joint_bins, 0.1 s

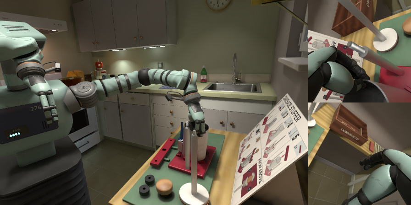R joints 135 38 -73 116 -123 114 -109, 340 51 302, 0 0 -100, 100 0 0, 81, tips 13 -10 103, 18 89 104, 3 90 105. L joints 67 95 -56 88 124 -70 5, 526 465 157, -9 10 -99, -92 38 12, 0, tips 7 -35 103, 17 -38 103, 4 -47 105. Torso joints 225. Base. Camera 865 -2 448, -74 61 -28, 64 76 -6

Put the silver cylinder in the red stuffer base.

128 128 128 128 128 128 128 255 128 128 128 128 128 128 128 128 128 128 127 128 127 128 127 128 0 122 140 134 128 122 131 127 121 132 128 128 128 128
